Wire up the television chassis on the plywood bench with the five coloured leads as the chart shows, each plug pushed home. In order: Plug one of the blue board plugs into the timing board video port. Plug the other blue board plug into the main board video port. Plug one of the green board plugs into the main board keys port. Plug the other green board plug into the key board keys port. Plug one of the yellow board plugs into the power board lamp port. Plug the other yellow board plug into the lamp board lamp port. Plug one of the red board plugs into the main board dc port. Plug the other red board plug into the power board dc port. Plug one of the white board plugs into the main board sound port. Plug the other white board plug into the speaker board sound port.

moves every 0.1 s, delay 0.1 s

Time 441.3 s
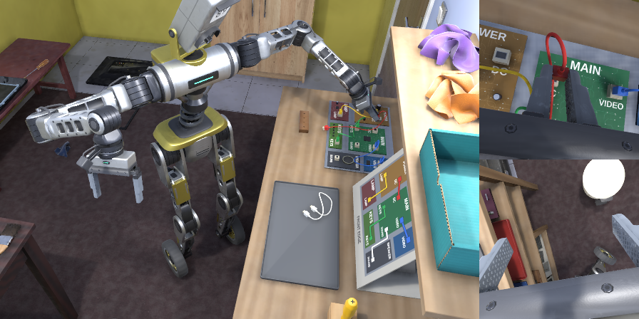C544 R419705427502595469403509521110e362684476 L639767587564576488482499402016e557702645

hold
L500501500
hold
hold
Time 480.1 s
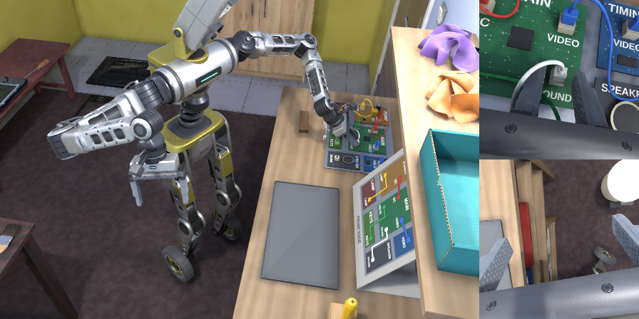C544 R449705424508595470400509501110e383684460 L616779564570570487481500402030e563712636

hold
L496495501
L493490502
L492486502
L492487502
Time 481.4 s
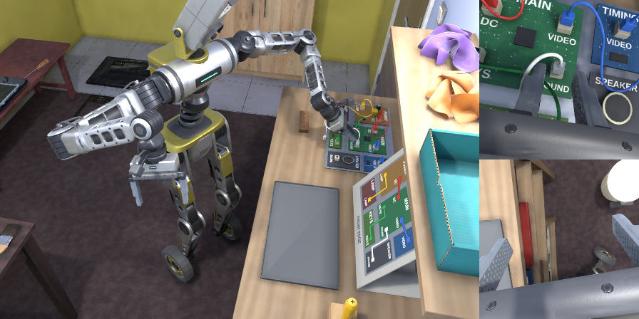C544 R449705424508595470400509501110e383684460 L613773565570570487481500402030e562709639

L480472506497498502500
L480471508494497506500
L485477508489494511500
L490485507486490514500
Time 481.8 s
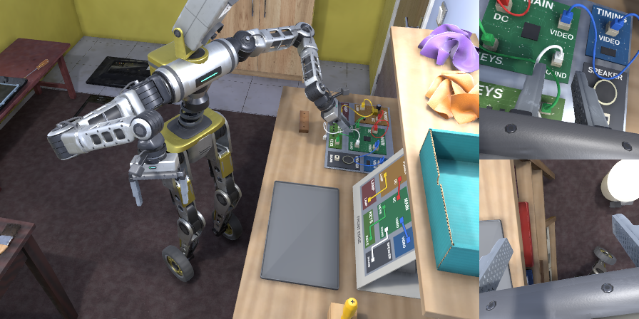C544 R449705424508595470400509501110e383684460 L605762567567572485484495401030e560703645

L493490506486489516500
L494491506486489517500
L495491507487488517500
L495492507489487517500
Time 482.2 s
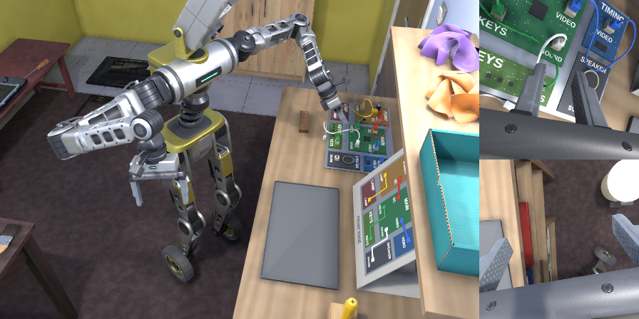C544 R449705424508595470400509501110e383684460 L601757570552582478503472404030e556697651

L495494507490487518500
L495495508490487518500
L495496508491486518500
L495497509492486518500
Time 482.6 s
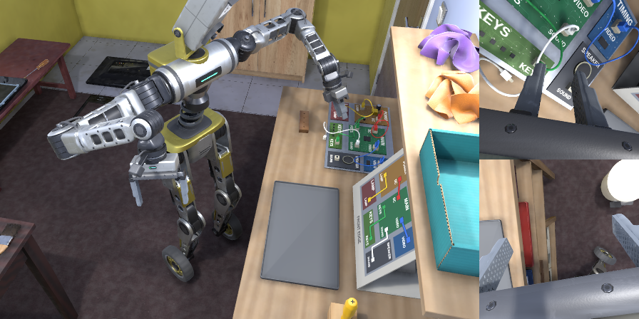C544 R449705424508595470400509501110e383684460 L599754574534590472531461413030e552693655

L494499509492486518500
L494501509493485518500
L494502508493485519500
L494503508493486519500
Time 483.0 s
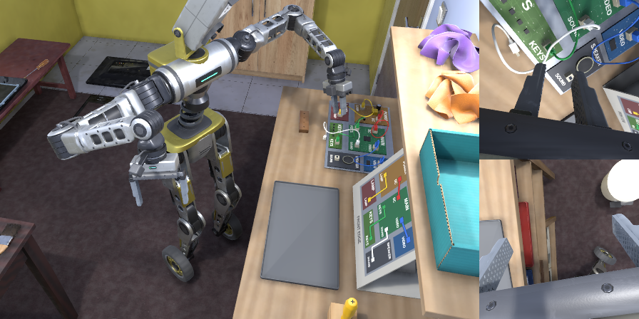C544 R449705424508595470400509501110e383684460 L596753577516593467559464428030e550691657

L494504509493486518500
L494506509493485518500e496501506
L494507509493485518500
L494506509494486518500
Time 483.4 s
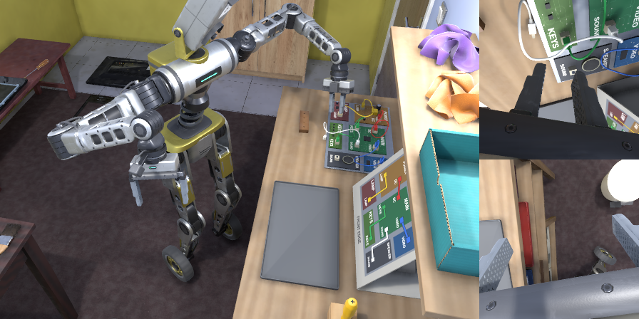C544 R449705424508595470400509501110e383684460 L593755581499591458582477448030e549691659

L494507509495489517500
L494507508496491514500
L493509509498494510500
L494509509500497506500
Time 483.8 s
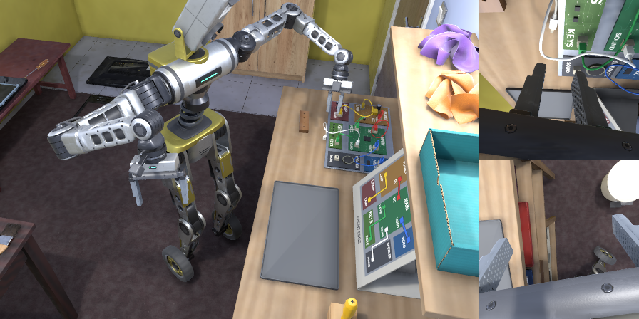C544 R449705424508595470400509501110e383684460 L591758585485585449593495465030e548691659

L496505505
hold
hold
hold
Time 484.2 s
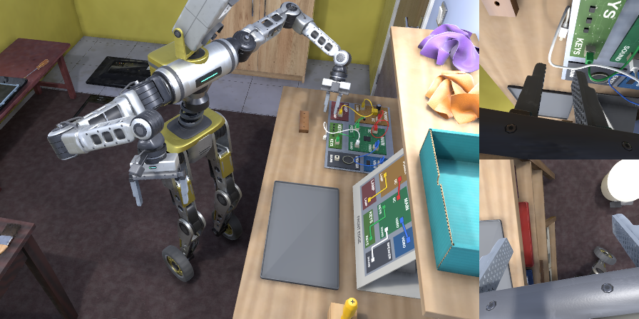C544 R449705424508595470400509501110e383684460 L589760587482584448595500467030e547690660

L498506498496500501506
L496512495492501503500
L494517492489502505500
L493518490486503506500
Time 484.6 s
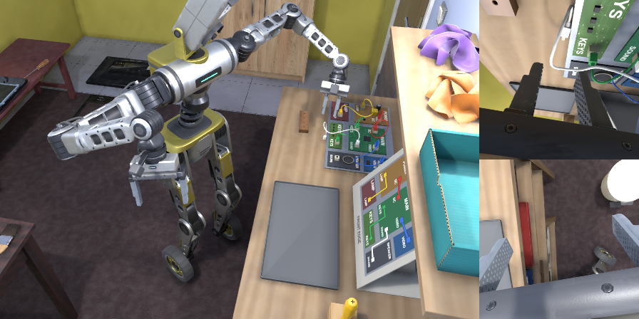C544 R449705424508595470400509501110e383684460 L588764586479579442594500466036e547691659

L493520491485503506500
L494521492485502505500
L496521492489501503500
L496521492494501502500
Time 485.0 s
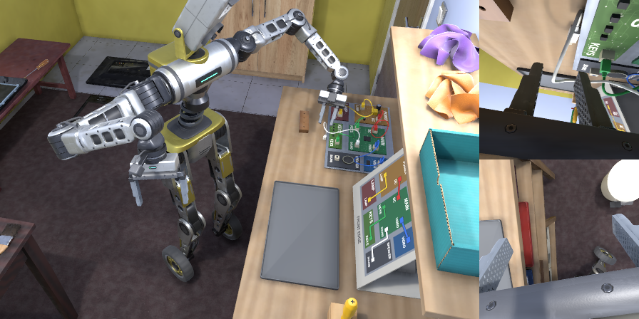C544 R449705424508595470400509501110e383684460 L585773582471563428593500463036e552696655

L496517493
L498512495
L499506498
hold
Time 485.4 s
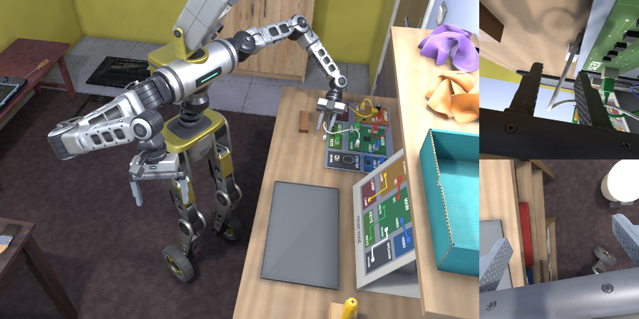C544 R449705424508595470400509501110e383684460 L584779579470560426593500462036e555700652

L500500500
hold
L500501499
L499505498
L499509498
L499509498
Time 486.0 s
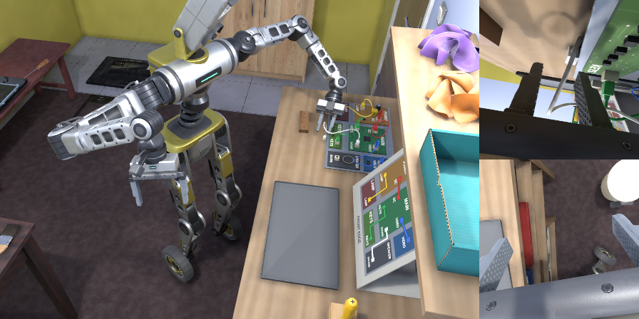C544 R449705424508595470400509501110e383684460 L584780579470560426593500462036e555700651

L499507498
L500504499
L500502500
L497501502
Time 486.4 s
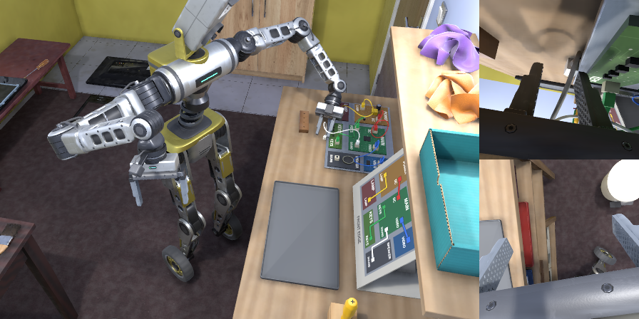C544 R449705424508595470400509501110e383684460 L583783578470560426593500462036e556702650

L494500504
L492499505
L492500505
L495503505
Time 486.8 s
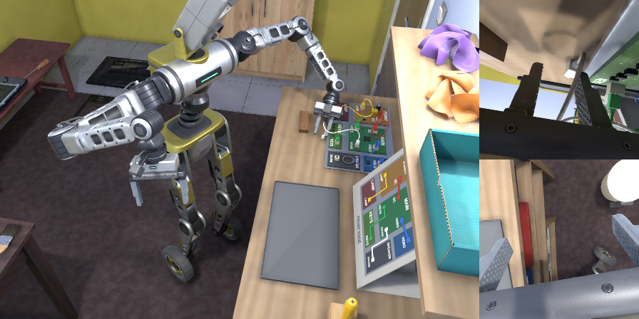C544 R449705424508595470400509501110e383684460 L581783579470560426593500462036e555701651

L498505503
L500505502
L501504501
hold
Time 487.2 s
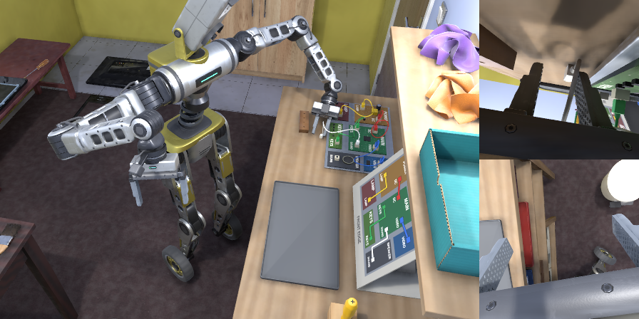C544 R449705424508595470400509501110e383684460 L580785581470560426593500462036e555701652

hold
hold
hold
hold
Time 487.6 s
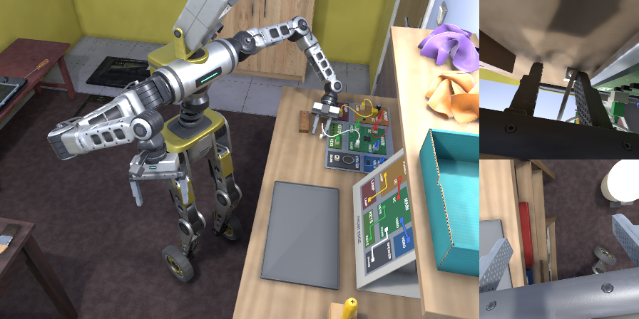C544 R449705424508595470400509501110e383684460 L580785581470560426593500462036e555701651

L500500500500500500464
hold
hold
hold
